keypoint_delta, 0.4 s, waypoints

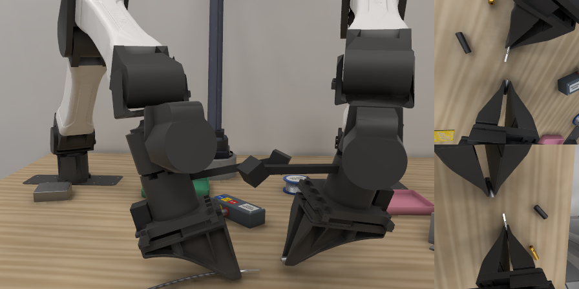R 21 255 465, 29 95 -7, 10 -11 -99, 4. L 92 245 483, -22 96 16, -16 -20 97, 9. Camera 1119, 0 21 98, 100 0 0

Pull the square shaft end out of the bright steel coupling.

R499500503500499495499500504 L500500500501501496499499504
